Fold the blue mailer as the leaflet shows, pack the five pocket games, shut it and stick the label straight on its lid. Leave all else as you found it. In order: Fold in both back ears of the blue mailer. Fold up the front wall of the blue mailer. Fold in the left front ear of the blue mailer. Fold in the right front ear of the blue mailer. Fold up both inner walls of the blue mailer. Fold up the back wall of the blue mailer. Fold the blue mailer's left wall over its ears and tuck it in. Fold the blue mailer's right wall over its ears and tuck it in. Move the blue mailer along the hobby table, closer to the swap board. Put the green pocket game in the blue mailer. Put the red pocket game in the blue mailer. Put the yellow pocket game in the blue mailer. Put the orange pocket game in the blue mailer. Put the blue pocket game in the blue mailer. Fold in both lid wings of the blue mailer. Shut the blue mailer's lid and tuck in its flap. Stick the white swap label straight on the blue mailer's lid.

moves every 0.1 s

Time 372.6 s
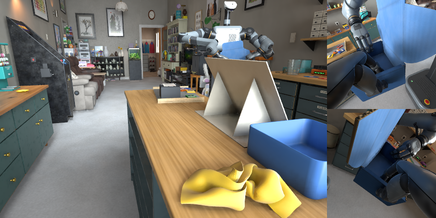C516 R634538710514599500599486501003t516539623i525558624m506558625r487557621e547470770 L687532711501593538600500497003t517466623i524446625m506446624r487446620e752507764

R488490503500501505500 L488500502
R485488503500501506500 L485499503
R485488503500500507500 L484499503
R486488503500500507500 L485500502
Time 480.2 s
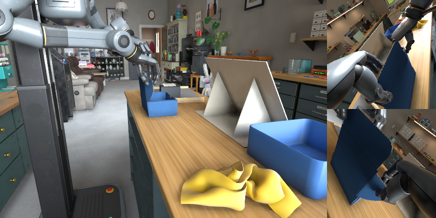C516 R487532467518597515571477566000t517537623i524551624m506550624r487549621e386481400 L473511505514599491414517549062t517493623i527415625m506414624r487460567e404473601

R498501498500518502500 L515491455500501499500e540522467
R497500498499518502500 L515491456e538517465
R497500499499514502500e483501533 L511493467500502500500
R499500500 L505496484
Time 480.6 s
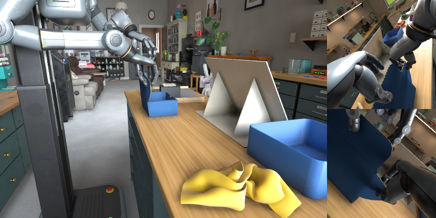C516 R486532466518598510586479546000t517537623i524551624m506550625r487549621e375482418 L479508487514599491415517550062t517493623i527414625m506414624r487460567e420480587

R500500500
hold
hold
hold
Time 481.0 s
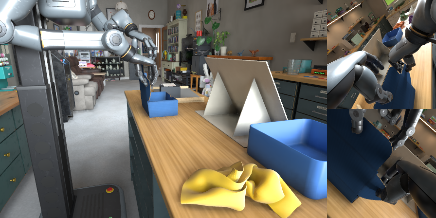C516 R486532466518598510587479546000t517537623i524551624m506550625r487549621e375482418 L480507486514599491416517551062t517493623i527415625m506414624r487460567e421480586

hold
L500500501
hold
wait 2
L503500500500498500500
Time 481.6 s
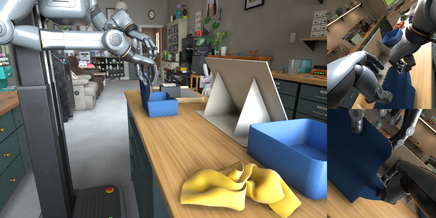C516 R486532466518598510587479546000t517537623i524551624m506550625r487549621e375482418 L480507486514599491415517551062t517493623i527415625m506414624r487460567e421480587

L507500500500497500500
Rt503521492m500491495r500497499 L511500501
L513499502
L514499503t500499500
